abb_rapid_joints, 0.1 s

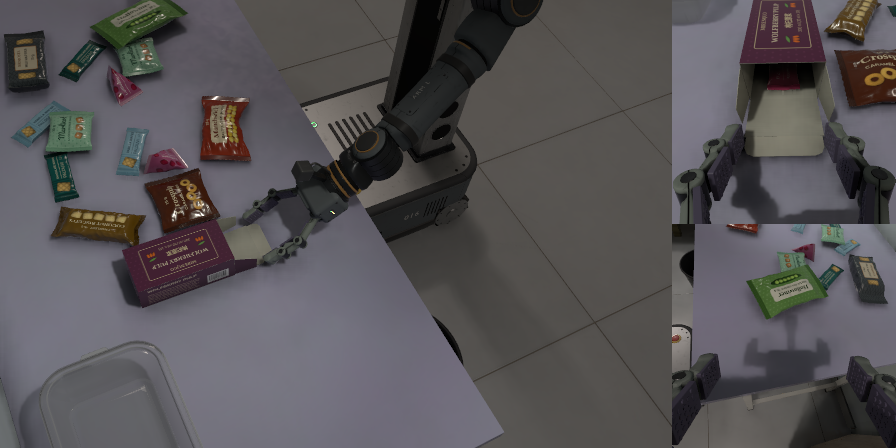R joints 6 42 77 94 -79 84, 498 -312 159, 27 74 -61, 96 -24 13, 106. L joints 2 30 58 -83 17 -72, 567 460 22, 84 -2 -53, -2 -100 0, 73. Torso joints 791. Camera 853 1053 1049, -33 -46 -83, -88 45 10
T_ROB_R: MoveAbsJ [5.6,41.6,77.1,93.8,-78.5,83.9], vmax, fine, tool0;
T_ROB_R: g_MoveTo 106.0;
T_ROB_L: MoveAbsJ [2.3,29.8,57.5,-83.1,17.3,-72.3], vmax, fine, tool0;
T_ROB_L: g_MoveTo 73.1;
Set_torso [790.8];

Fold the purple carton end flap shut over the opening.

T_ROB_L: MoveAbsJ [2.5,31.3,61.9,-109.4,21.8,-44.8], vmax, fine, tool0;
T_ROB_L: g_MoveTo 71.9;
